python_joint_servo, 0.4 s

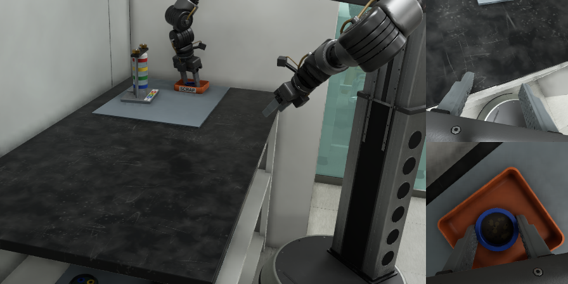R joints 58 65 -121 64 -47 6 76, 256 -680 810, -29 -11 -95, -35 94 0, 52. L joints 59 9 -122 111 -9 -46 -104, 298 -92 895, 17 -63 -76, -97 -26 0, 62. Torso joints 901. Base. Camera 1145 935 1348, -49 -78 -39, -86 51 4
right.servo_j([1.016, 1.138, -2.121, 1.116, -0.812, 0.105, 1.325])
right.gripper.move(0.052)
left.servo_j([1.036, 0.159, -2.136, 1.939, -0.155, -0.803, -1.815])
left.gripper.move(0.062)
torso.move(0.901)
base.move(0.000, 0.000, 0.000)

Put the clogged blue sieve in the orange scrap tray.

right.servo_j([1.014, 1.135, -2.120, 1.114, -0.811, 0.103, 1.327])
right.gripper.move(0.070)
left.servo_j([1.036, 0.158, -2.135, 1.939, -0.156, -0.803, -1.814])
